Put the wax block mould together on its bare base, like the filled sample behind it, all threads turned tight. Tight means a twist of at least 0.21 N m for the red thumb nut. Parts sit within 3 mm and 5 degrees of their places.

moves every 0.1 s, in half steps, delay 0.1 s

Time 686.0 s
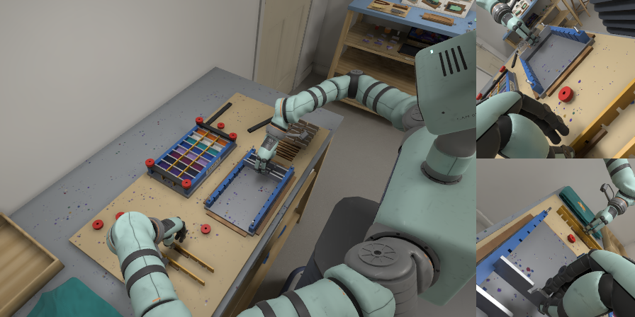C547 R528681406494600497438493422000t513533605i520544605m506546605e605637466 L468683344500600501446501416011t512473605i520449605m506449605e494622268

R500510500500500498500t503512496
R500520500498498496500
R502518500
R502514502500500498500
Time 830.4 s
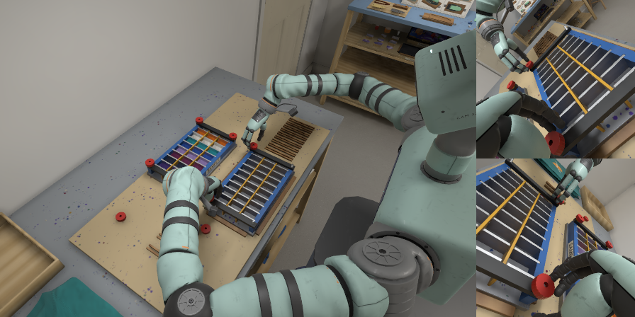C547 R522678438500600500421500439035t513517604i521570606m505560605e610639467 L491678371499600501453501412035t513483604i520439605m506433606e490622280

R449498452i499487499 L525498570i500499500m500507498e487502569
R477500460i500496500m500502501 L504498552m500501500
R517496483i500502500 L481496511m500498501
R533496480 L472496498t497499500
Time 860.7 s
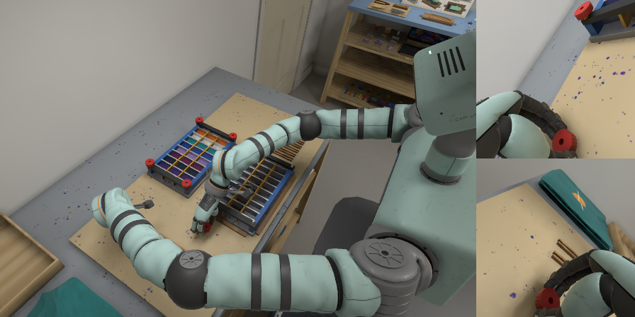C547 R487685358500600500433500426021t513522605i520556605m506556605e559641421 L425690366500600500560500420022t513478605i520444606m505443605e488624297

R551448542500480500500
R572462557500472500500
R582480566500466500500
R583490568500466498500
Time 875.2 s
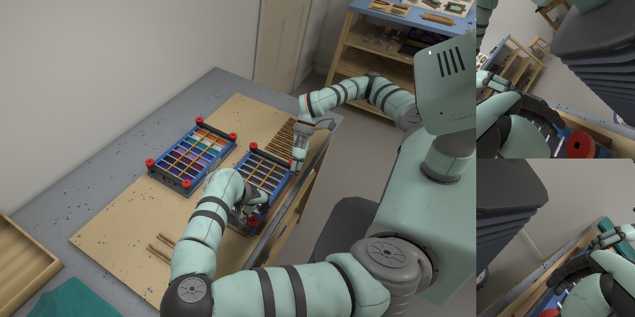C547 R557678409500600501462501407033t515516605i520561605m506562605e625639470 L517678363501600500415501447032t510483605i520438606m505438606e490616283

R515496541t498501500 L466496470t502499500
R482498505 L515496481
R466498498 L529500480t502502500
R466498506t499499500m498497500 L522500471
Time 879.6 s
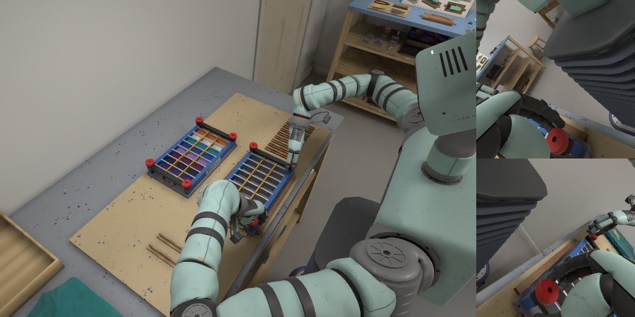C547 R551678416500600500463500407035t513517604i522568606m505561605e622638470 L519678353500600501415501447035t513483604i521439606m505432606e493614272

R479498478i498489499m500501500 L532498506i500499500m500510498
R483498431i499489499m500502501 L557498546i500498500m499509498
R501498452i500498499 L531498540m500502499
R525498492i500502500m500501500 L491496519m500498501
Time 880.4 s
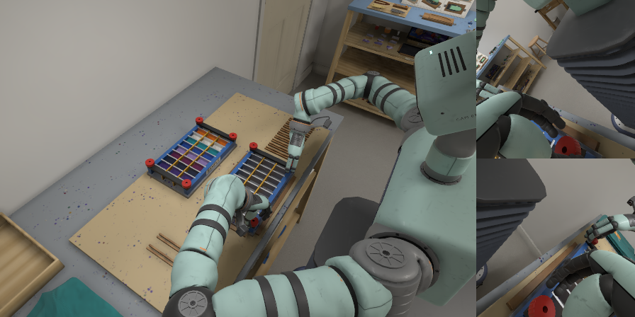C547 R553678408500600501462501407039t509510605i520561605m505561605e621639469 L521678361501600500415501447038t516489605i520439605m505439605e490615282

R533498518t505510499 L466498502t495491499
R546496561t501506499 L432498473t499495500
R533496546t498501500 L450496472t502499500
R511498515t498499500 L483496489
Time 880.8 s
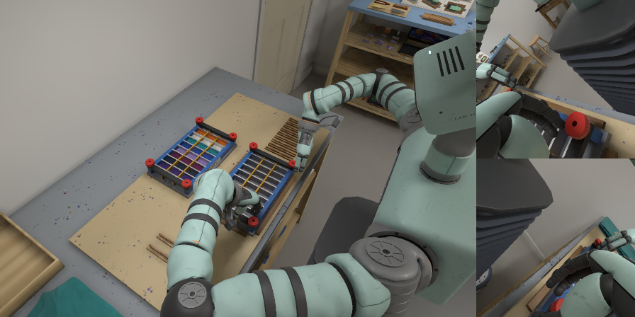C547 R561678414500600501462500407030t515519604i520561605m505561605e632635470 L512678361501600501415501447031t510482604i520438605m505439605e491616279

Lt502501500
R500498500t499499500 Li500501500
R498496498 L504498498
R485496491 L521498493
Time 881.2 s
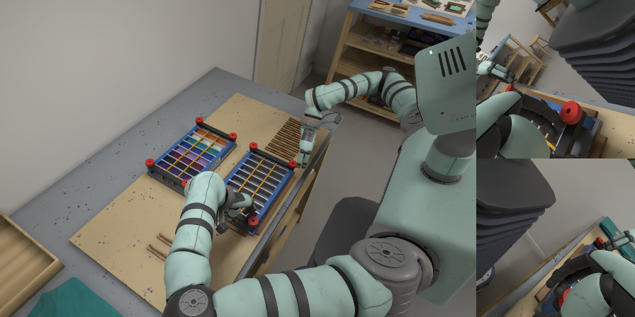C547 R561678415500600500462500407031t513518604i520561605m505561605e632635470 L510678360501600501415501447032t512482604i520438605m505439605e491616279

R471498486 L537496491
R464496495 L533498480
R463496507m499501500 L524500470
R465498510m498494499 L516500469
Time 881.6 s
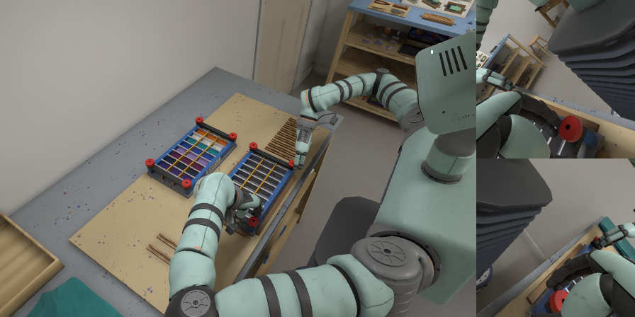C547 R556678414500600500463500407035t513518604i520561605m507568606e625637470 L517678358500600501416500446034t512483604i519434606m505439605e491615276

R469498514m498492499 L514500471i501505499
R476498526m498493499 L505498464i500503500
R482498527i499493500m500498500 L502498466i500501500m500507498
R481498479i499490499 L530500504m500509498
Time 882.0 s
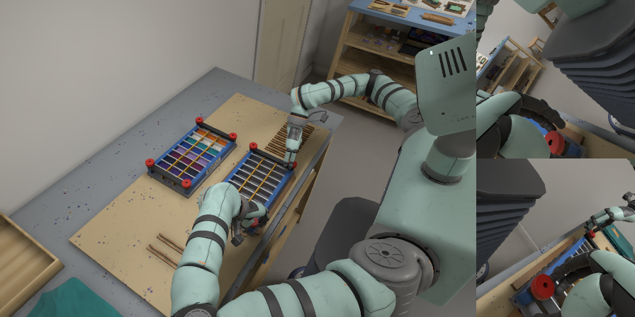C547 R550678417500600500463500407035t513517604i520568606m505560605e621638470 L519678351501600501415501447034t512483604i520439605m506432606e494614270

R483498433i500490499m501501500 L555498544i500499500m500508498e482502557
R501498452i500498500m500501500 L529496540m500502500
R525496492i500502500m500501500 L491496519m500499501
R538498499 L477498518m500498501
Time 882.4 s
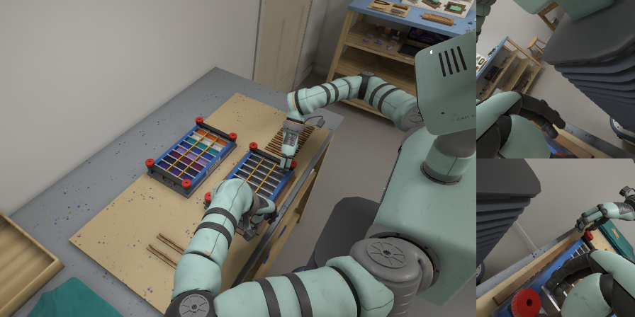C547 R548678410500600501462501407030t510517604i520559605m505561605e617639469 L524678357501600500415501447031t516483604i520438605m505441605e491614278

R539498489t505500501i500502500e526506502 L478498527t495500500
R530498476 L491496535t491499500m500499500
R524498476t509508500 L498496534t490495500m500499500
R535498519t506511499 L466498506t490489499
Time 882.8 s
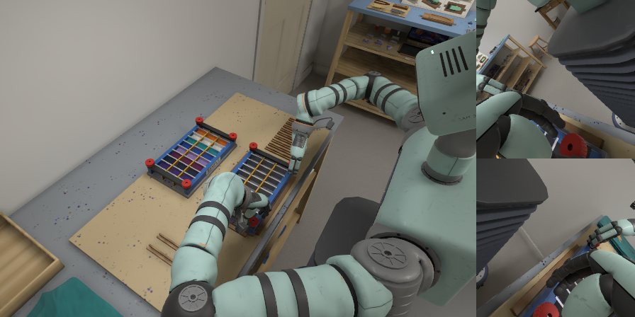C547 R555678406500600501462501407036t513513605i520562605m505561605e621640469 L521678364501600500415501447037t512488605i520438605m505439605e490616284

R544496559 L434498473t497493499
R517496539t499501500 L466496470t502498500
R482498503t497498500 L516496479
R466498498 L527500480t503501500i500501500
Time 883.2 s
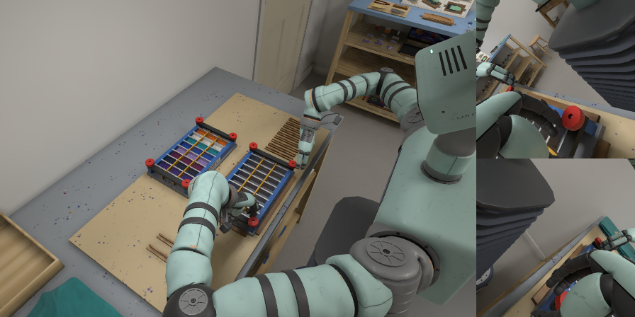C547 R559678414500600500463500407031t515519604i520562605m506562605e628637470 L513678360500600501416501446032t510482604i519438605m505438605e491616279

R463498507 L524500472
R467498512m498494499 L520498467
R471496514m498491498 L516498467i501506500
R472496526i498496500m498492499 L507500462i501506499m501504499
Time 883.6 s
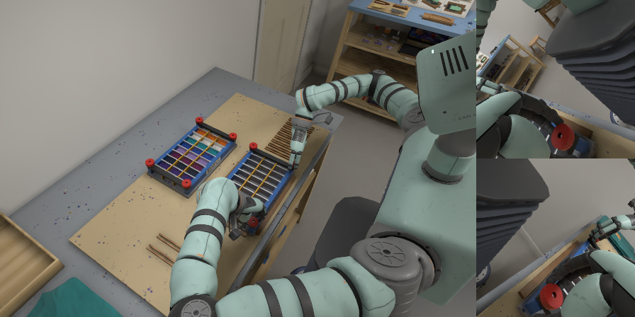C547 R553678415500600500463500407037t513517604i522566606m506566606e623638469 L518678355500600501416501446035t512483604i520437605m505433606e492615274

R478498527i498493499m499495499 L502500466i500501500m501507499
R479500480i498489499m500501500 L530498506m500509498e495496512
R483498433i499490499 L557496546m499507498e482502559
R503496452i500498500 L531496542i500499500m499501500
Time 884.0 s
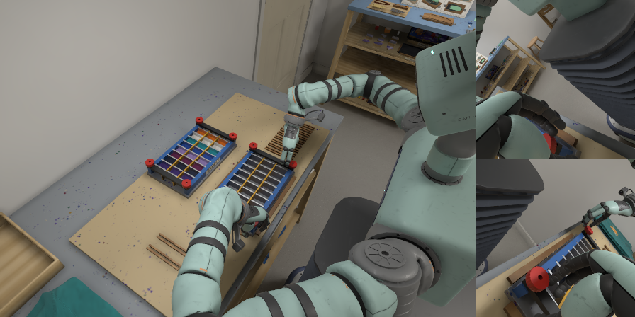C547 R547678413501600500463501407031t513517604i520561605m505560605e616640468 L523678353500600501415501447031t512483604i520439605m506440605e492614276

R525496492i500502500 L491496517m500498501
R536498499 L477498516
R539498489t505500501 L480498529t495499500
R534498476t511501501 L493496538t492499500
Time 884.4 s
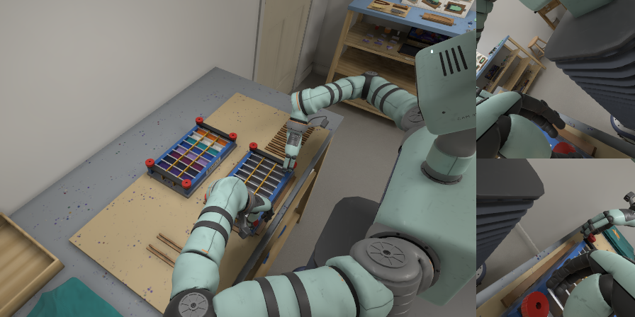C547 R552678409500600501463501407038t502511604i519561605m505561605e620639469 L521678360501600500415501447037t519488605i520438605m506439605e490616280

R528498476t514507501 L500496534t490495500
R537496517t512512500 L468496502t493491499
R544496557t505508499 L434496469t499495499
R515498539t499502500 L466496470t502499500
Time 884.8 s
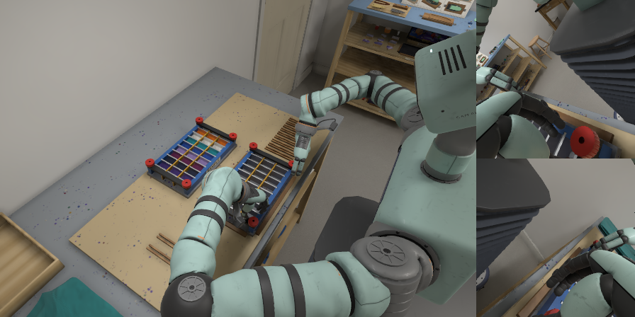C547 R559678411500600501462500407032t516517605i519562605m505561605e630636470 L515678363501600501415501447032t509483604i520438605m506439605e490616280

R480498505t496499500 L515498481t503501500
R466498498 L527500480
R463496507m499500500 L522500473
R461496511m498497500 L516500469i502505500
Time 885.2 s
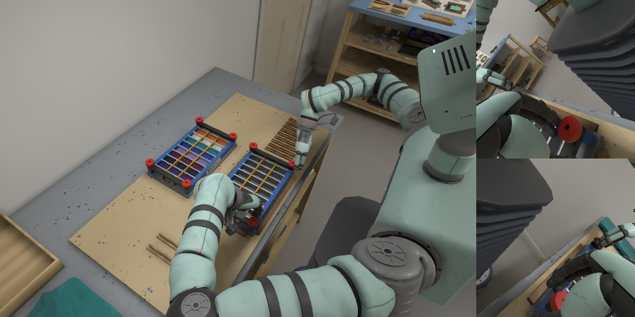C547 R557678413500600500463500407034t513518604i519562605m508567606e625637470 L517678358500600501416501447034t512483604i519435606m506439605e491616276

R465498514m497492499 L514500469i501506499
R472498526i499497500m498492499 L507500464
R480498527i499493500m499497499 L502498466i499500500m500508498
R481498479i499490500m501500500 L532496504m500510497e495494512
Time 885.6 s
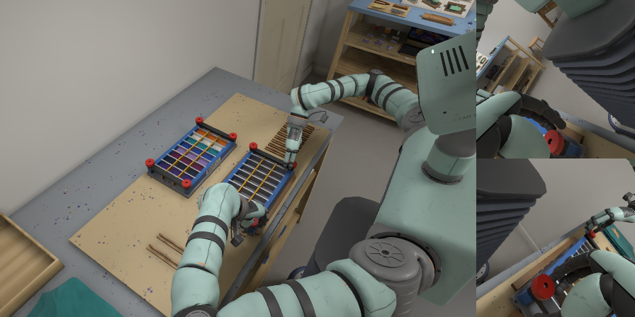C547 R549678417501600500463500407035t513517604i520569606m505560605e622638469 L518678351501600501415501447035t512483604i521440605m506431607e494615270

R483498433i499491499m501501500 L559496544m499509497e482500559
R501496452i500498499 L529498540i500499500m500502499
R525494492i500501500m500501500 L489496519m500498501
R538498499i500503500 L477498518
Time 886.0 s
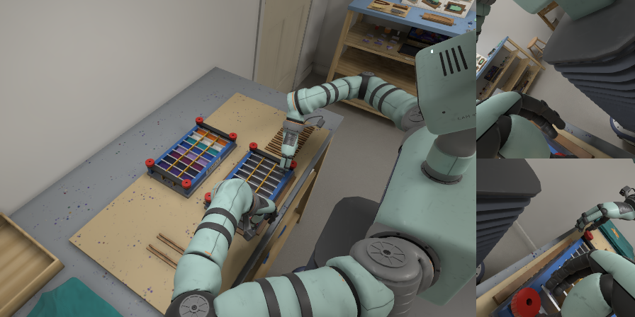C547 R549678410500600501462501407031t509516604i520560605m506561605e618639469 L523678357501600500415501447031t517483604i520438605m505440604e491615278

R539498489 L480498529t495500500
R532498474t509502501 L493496536t491498500
R526498474t511507500 L500496532t490494499
R535496517t510512500 L468496504t494491499
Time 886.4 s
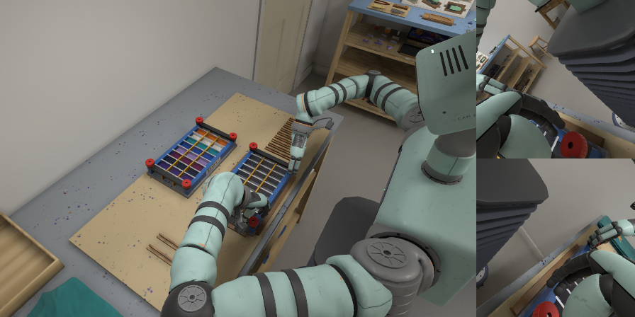C547 R555678406500600501462501407037t513512605i520562605m506562605e621639469 L521678364501600500415501447035t511486605i520438605m505439605e490616284

R542496559t504508499 L434496471t499496500
R515498539t499502500 L466498468t502500500
R482498505t497499500 L515498481t503501500
R466498498t497498500 L529500480i501501500
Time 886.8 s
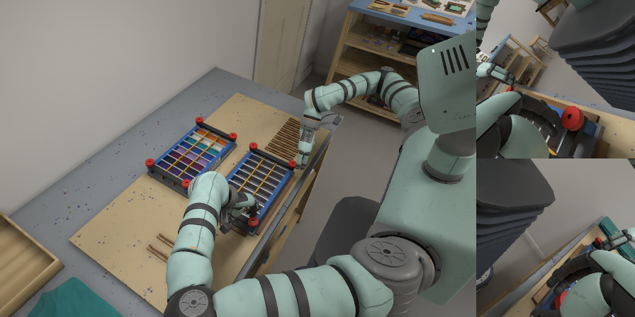C547 R559678413500600500463500407030t515519604i520562605m508560605e628636470 L514678360500600501416501446032t511483604i518437605m505439605e491616279

R464496505 L524500472
R461496511m496496499 L516500469
R465498516m497492499 L514500469i501505499
R474498526i499496500m498492499 L507498464
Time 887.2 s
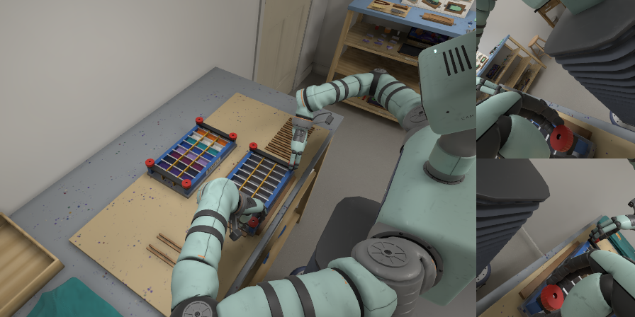C547 R552678415501600500463500407036t513517604i521567605m505565606e622637470 L518678355500600501416501446035t512483604i520437605m505433606e492616273

R482498525i499492500m500498500 L502498466i500501500m501508499
R481498479i499490500 L532498504m500510498e495494512
R483498433i499489499 L559498544i500499500m499509498
R501498452i500497499m500501500 L529496542m500502500
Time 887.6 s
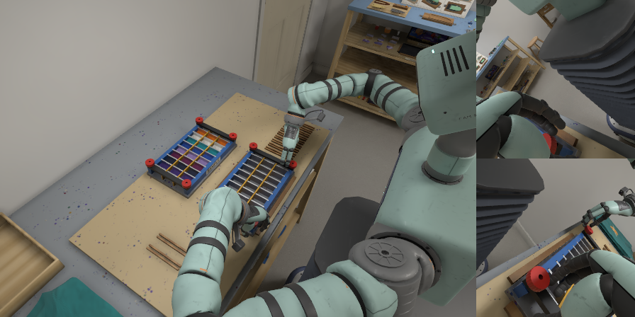C547 R547678413501600500463501407031t513517604i520561606m505561605e616639469 L523679353500600501415501447031t512483604i520439605m506440605e492615276

R523496492i500501500 L489496519m500498500
R530496502i500503500 L479496509m500497500
R526496500 L483496509m500498500
R520498507t507502501 L484498505t493500500
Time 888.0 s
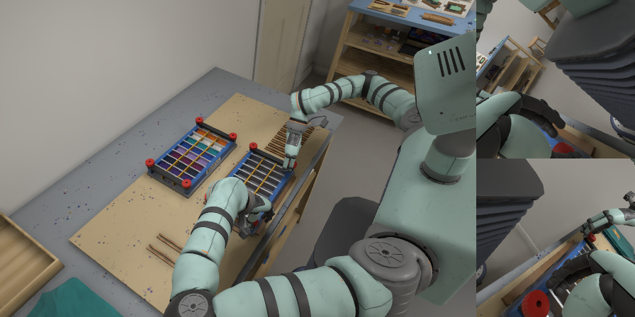C547 R551678410500600501463501407034t507515604i520561605m505561605e620638469 L522678358501600500415501447033t518484604i520438605m505439605e491615278

R515498515500494500500t508504500 L484498497500496502500t492498500m500500501
R507498511500462500500t506504500 L490496493500472502500t494498500
R502498502500428498500t500501500 L496496496500446500500t499499500
R500498498500412498500 L498498496500434500500t502500500
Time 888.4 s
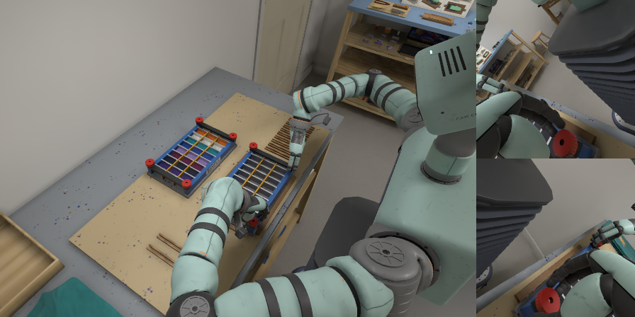C547 R553678412500600501482501402031t515518604i520561605m505561605e616638469 L519678358500600500425500434032t510483604i520438605m506438605e492614274

R500496498500416500500 L500500496500438500500
R502496498500448500500 L504496498502462500500t502500500
Rt499500500 L504496500502486500500
R502498500500498500500
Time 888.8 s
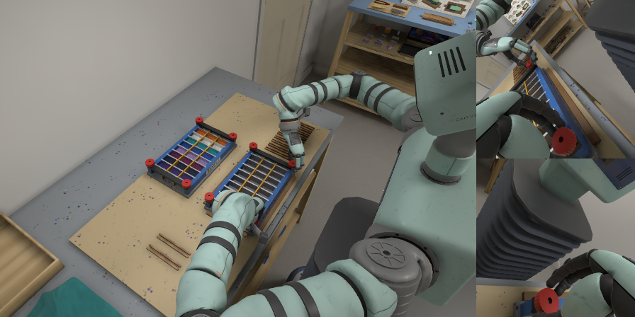C547 R553678412500600500531500405032t513517605i520561605m505561605e607638467 L519678357500600501453501412032t512483604i520438605m505438606e494611270

hold
Rt500503500i500499500m500497500 Lt500497500i500502501m500503500
R500498500t500505500i500496500m500495500 Lt500495500i500504501m500506500
R500500502t500505500 L504500498t500495500i500505500
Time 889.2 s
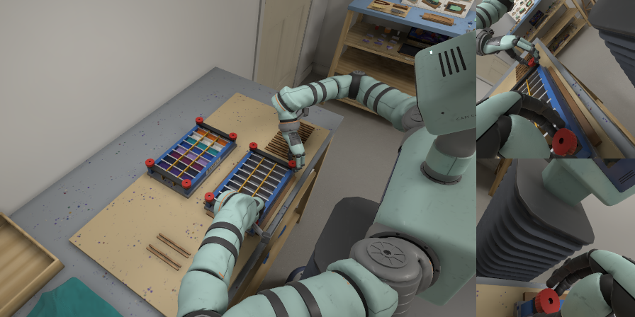C547 R553678412500600500531500405027t513520605i520560605m505559605e607638467 L519678358500600501453501412028t513481604i520440606m505441606e494611270

Rt500505500i500496500m500495500 Lt500495500i500507500m500506500
Rt500505500i500501500m501500500 Lt500496500i500502500m500501500
Rt500509497i500496499m500495498 Lt501491498i499505499m500505498
Rt502519494i499491498m500490496 Lt502480493i498510496m499510495
Rt503526489i499486496m499485494 Lt503473489i498514495m499514494
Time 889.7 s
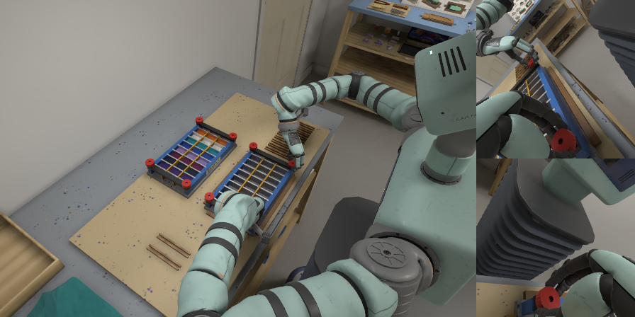C547 R552679412500600500531500405020t513524604i520557605m505557605e607638467 L519679357500600501453501412020t512476604i521444605m505444605e494611270

Lt503477491i498512496m500512495
Ri498486496m500485494 Lt503481493i498510497m500510496
Rt501522492i498488497m500487495 L502496500500502500500t503483494i498509497
R502498498500508500500t500517494i498491498m500489496 L502496500500510500500
R502498500500518500500 L502498500500516500500e495496510
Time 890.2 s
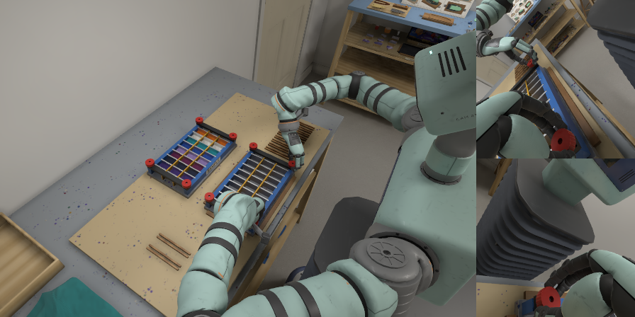C547 R553679412500600500528500404020t514524604i520557605m505557605e607638467 L519679358500600501450501413020t512477604i520444605m505444605e494612270

R502498500500520502500 L502496500500520500500
R502498500500520500500t502519493 L502496500500520500500
R502498500500520500500t503522492i498489497m499487495 L502498498500520500500
R500498500500520500500t504524490i498488496m499485494 L502496498500520500500t500482494m500508497
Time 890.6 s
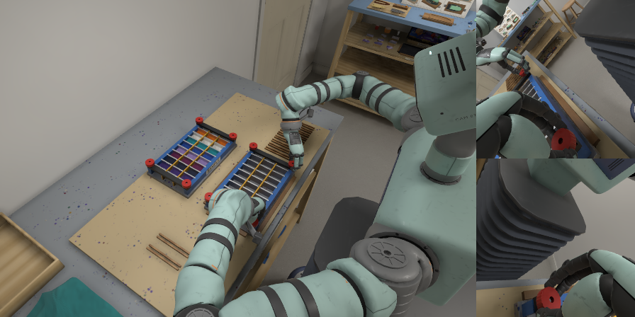C547 R553679412500600500513500401020t511524604i520557605m505558605e611639468 L519679358500600501438501422020t515477604i520444605m505445605e493612272

R502498498500522500500t505525490e516508499 L502496498500520500500t500479493i498511497m500509496
R502496498502522502500m500485494 L504498498500520500500t499477492i498513497m500511496
R500496498502520502500t506525490 L504498498500522502500t499475490i498514496m500512495
R500498500500520500500 L502496498500522500500
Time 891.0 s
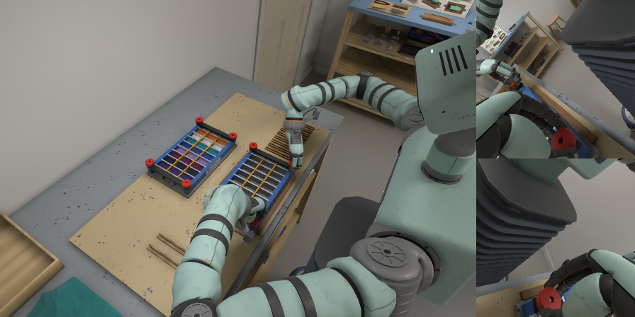C547 R553679412500600501498501400019t510525604i520556605m505557605e615639468 L519679358500600501426501432019t516477604i519444605m504446605e492613274

R500498500500522500500 L502496498500520500500t498475490
R500496498500522500500t508525490 L502498498500520500500
R500496500500522500500 L502498498498522500500
R500498500500522500500t509525490 L502496498500522500500t497475490
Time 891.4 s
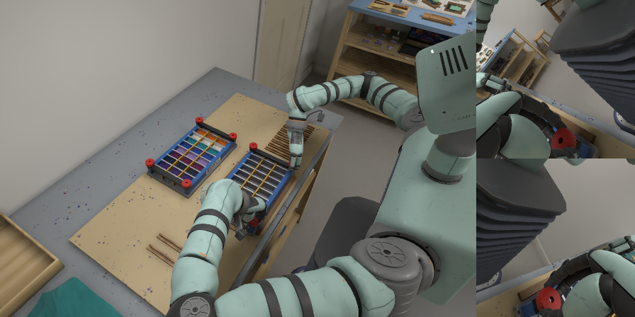C547 R553679412500600500482500402019t509525604i521556605m505557605e618639469 L519679358501600500417501445019t516476604i519444605m504446605e491615277

R500498498500522500500 L502496498500520500500
R500496500500520500500 L502498498500520502500
R500496500500520502500t510526490 L502498498500522502500t496475490
R500498498502522502500 L502496498500522500500
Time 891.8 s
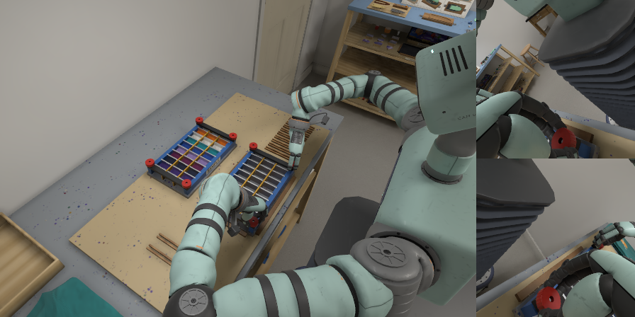C547 R553679412500600500467500405019t510525604i521556605m505557605e622639469 L519679358500600501409500459019t515476604i519444605m504446605e490616280

R500498500500522500500 L502496498500520500500
R500496500500522500500t511526489i497488496 L502498498500520500500t495475490
R500496498502522500500 L502498498500522500500
R502498498500522500500 L502496498500522500500
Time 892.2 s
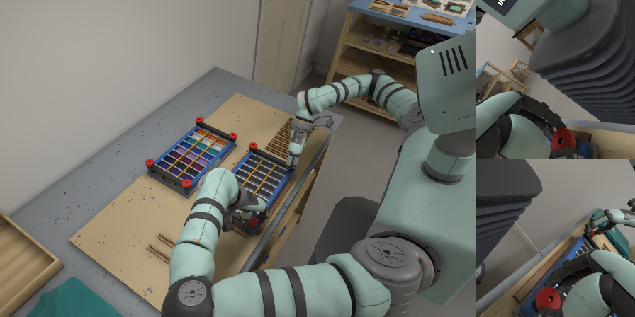C547 R553679412500600501453501412019t511525604i521556605m505557605e624638470 L519679358501600501404501473019t515477604i519444605m504446605e490617284

R500498500500522500500 L502496498500520500500
R500496500500520500500 L502498498500520502500t494475490m501510496
R500496500500514500500
L502496498500504500500
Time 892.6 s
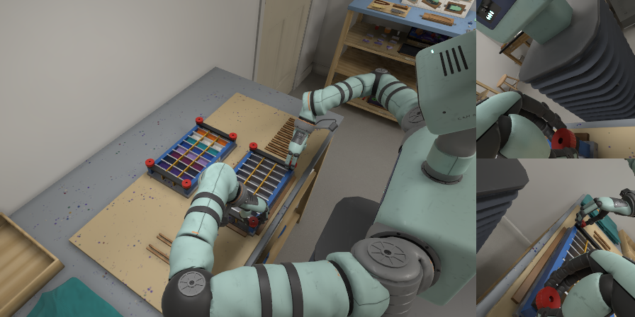C547 R553679412500600500442500419019t511525604i521556605m505557605e627637470 L519679358500600501401500485019t515477604i519444605m504446605e489618287

Rt511526489i497487496 Lt493475490
hold
Rt509520493i498490497m499489496 Lt497481494i500510497m501508497
Rt503507498i499496499m500496499 Lt498493498i500504499m500503499
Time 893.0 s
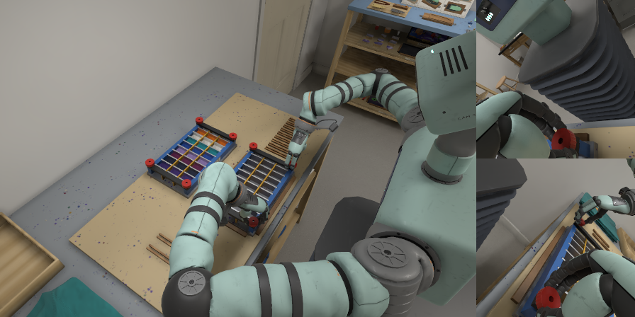C547 R553679412500600500442500419021t511524604i521557605m505558605e627637470 L519679358500600501401501485021t515478604i520444605m504445605e489618287

Rt499500500i500501500m500501500 Lt501500500i500499500m500499500
Rt499499500i500501500 Lt500501500i499498500
Rt500498500i500502500m500501500 Lt500501500i499498500m500498500
Rt501498500i500502500m500502500 Lt499502500i500498500m500498500
R502498498t501494500i499504500m500504500 Lt499504500i500496500m500495500
Rt501495500i499505500 Lt498504500i500497500m501495500
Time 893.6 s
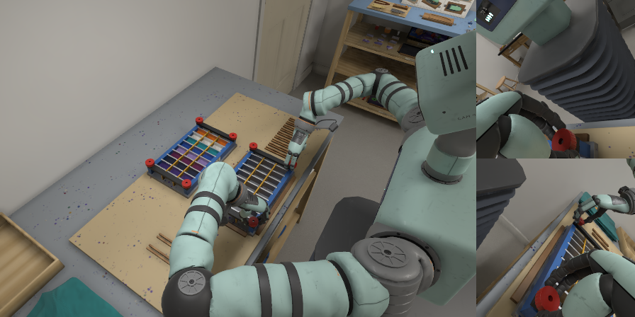C547 R553679412500600500441500419026t511521604i521560605m505560606e627637470 L519679358500600501401501486026t515480604i519441605m504443605e489618287

Ri499503500m500501500 Li500498500
Rt501499500i500499500 Li501500500
R502498498500494500500i500498500 L502498500500494500500t499500500m501500500
R502498498500466500500 L502498500500466500500
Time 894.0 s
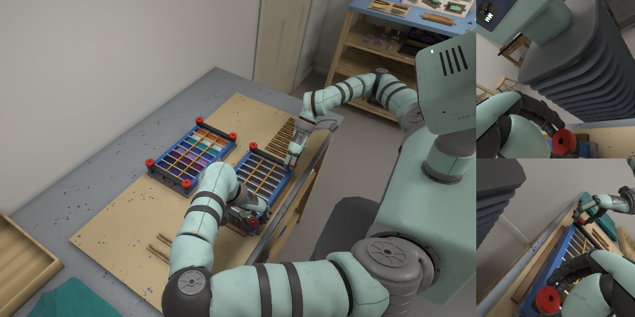C547 R553679412500600500443500418032t512517604i520562605m505562606e626637470 L519679358500600501401501484033t513483604i520438606m505438605e489618287

R500496498500434500500 L500498498500434500500
R500496498500420500500 L500498496500420500500e514480445
R500498498500420500500 L500498496500420500500
R502498498500420500500 L500496498500420500500
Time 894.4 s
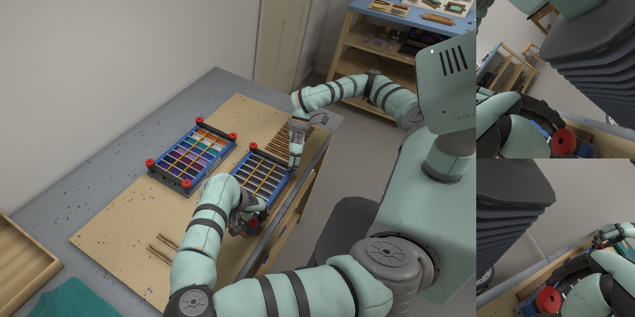C547 R553679412500600500487500401032t512517604i520562605m505562606e616639469 L519679358500600500420500440032t513483604i520439606m505438605e492614275

R502496498500424500500 L502496500502424500500
R502496500502454500500 L504496500502454500500
R502498500502484500500
L502498500500498500500
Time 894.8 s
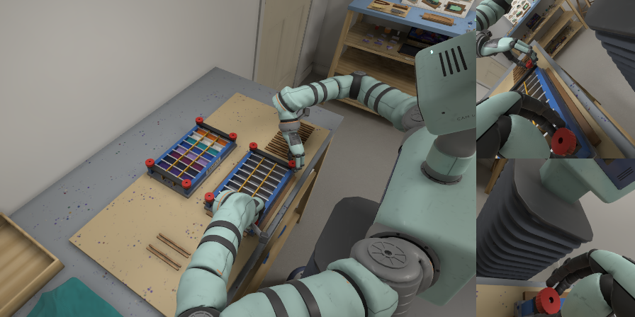C547 R553679412500600500531500405032t512517604i520562605m505562606e607638467 L519679358500600500453500412032t513483604i520439606m505438605e494610270

L502498500
hold
Rt501502500i500498500m500497499 Lt500497500i500504500m500503500
Rt501504500i500496500m500494499 Lt500495500i500506500m500505500
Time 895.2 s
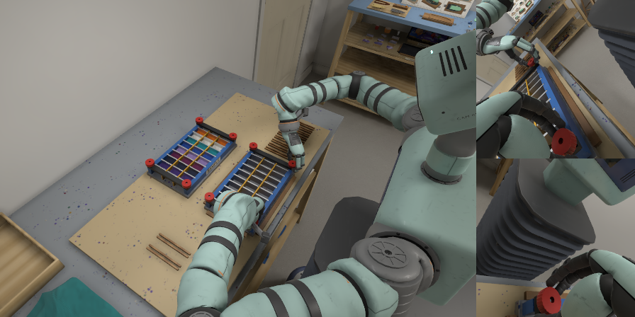C547 R553679412500600500531500405031t512518604i520561605m505561605e607638467 L519679358500600500453500412031t513482604i520439606m505439605e494611270

Rt500504500i500496500m500495500 L502496498t500495500i500506500m500505500
Rt500504500i500496500m500496500 Lt500496500i500506500m500505500
R500496500t500504500i500496500m500501500 L502498498t500499500i499502500m500501500
Rt500499500i500501500m500499500 Lt501489497i499507498m500505498
Rt501509498i499496499m500494498 Lt502479493i498512496m499510496
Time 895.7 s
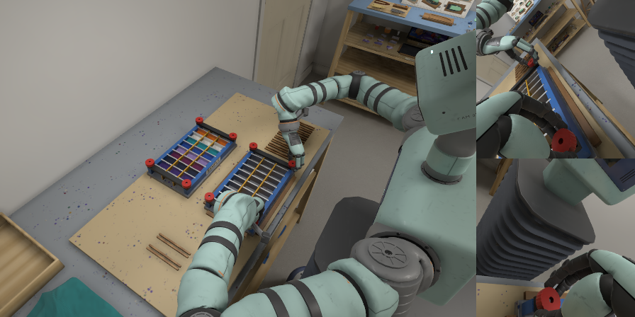C547 R553679412500600500531500405022t513523604i520558605m505558605e607638467 L519679358500600500453500412021t513477604i520444606m505444605e494611270

Rt501517495i498491497m500489496 Lt503473489i498515494m499513494
Rt501515496i499491498m500491497
Rt501517495i499491498m499490497 Lt502474490i498516495m500514495
R502498500500502500500 Lt501477492i498515496m500512496
R502498500500508500500 L502496500500508500500t500482494i498512497m500510497
R500498498500516500500t501519493i498490497m500489495 L502496498500516500500t500480493m500510496
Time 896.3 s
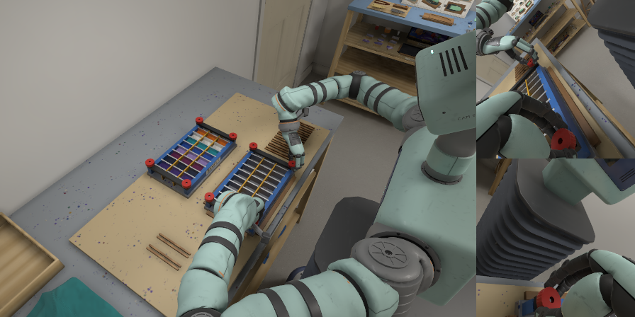C547 R553679412500600500528500404020t513524604i520557605m505558605e607638467 L519679358500600500451500413020t514477604i521444606m505444605e494611270

R500498498500520500500t501517494i498491498m500489496 L502498498500520500500t500481494
R502498498500520500500t502520492i498490497m500488495 L502498500500520500500t501480493i498513496
R500496498500520500500t503522491i498488496m500486494 L502496498500520500500t502478493i498514496m499511496
R500498500500520500500t504524490 L502498498500520500500t501475491i498515495
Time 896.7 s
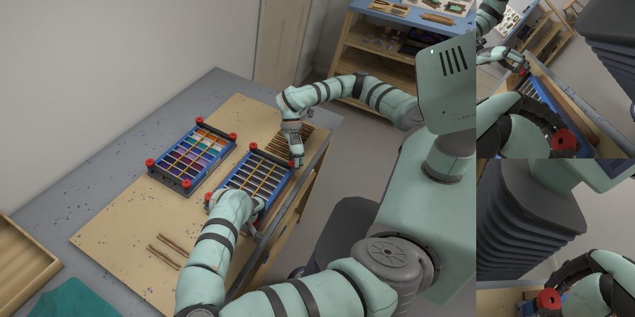C547 R553679412500600500514500401020t511524604i520556605m506558605e611638468 L519679358500600500439501421020t514477604i521444606m505445605e493612272

R500498500500520500500 L502498498500520500500t501473489i497516494m500512494
R500496498500520502500t505523491m498485494 L502496498500520500500m500512495
R500496498500520502500 L502498498500520500500
R500496498500520500500 L502498498500520500500t499474489
